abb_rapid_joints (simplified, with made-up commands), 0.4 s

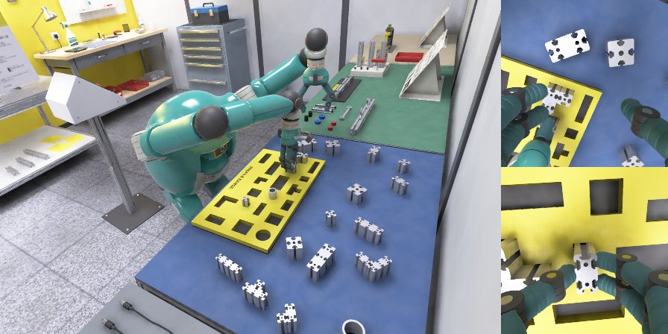R joints 150 24 -90 85 -65 85 -16, 434 121 52, 2 -6 -100, 25 -97 6, 15, tips 0 -15 145, 12 17 147, -12 17 147. L joints 156 93 -83 110 -57 111 88, 422 286 210, -1 0 -100, 84 54 -1, 67, tips 0 43 145, 12 -41 147, -12 -41 147. Torso joints 258. Base. Camera 1031 -585 655, -64 55 -55, 70 71 -11
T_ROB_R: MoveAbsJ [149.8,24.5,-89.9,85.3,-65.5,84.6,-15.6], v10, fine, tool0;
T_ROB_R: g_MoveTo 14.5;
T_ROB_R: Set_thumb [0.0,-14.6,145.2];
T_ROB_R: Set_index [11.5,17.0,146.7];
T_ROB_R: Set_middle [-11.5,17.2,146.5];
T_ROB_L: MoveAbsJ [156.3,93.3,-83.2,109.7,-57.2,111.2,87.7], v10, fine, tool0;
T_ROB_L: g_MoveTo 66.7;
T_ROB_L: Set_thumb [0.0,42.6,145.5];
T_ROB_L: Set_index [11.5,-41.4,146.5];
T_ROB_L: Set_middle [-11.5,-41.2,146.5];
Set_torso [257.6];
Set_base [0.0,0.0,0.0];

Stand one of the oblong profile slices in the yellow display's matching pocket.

T_ROB_R: MoveAbsJ [149.2,24.2,-90.2,85.4,-66.0,84.2,-15.4], v10, fine, tool0;
T_ROB_R: g_MoveTo 0.5;
T_ROB_R: Set_thumb [0.0,-0.5,139.1];
T_ROB_R: Set_index [11.5,4.7,142.0];
T_ROB_R: Set_middle [-11.5,4.4,141.7];
T_ROB_L: MoveAbsJ [156.2,93.3,-83.2,109.6,-57.2,111.1,87.6], v10, fine, tool0;
T_ROB_L: g_MoveTo 67.1;
T_ROB_L: Set_thumb [0.0,43.3,145.4];
T_ROB_L: Set_index [11.5,-41.7,146.5];
T_ROB_L: Set_middle [-11.5,-41.8,146.5];
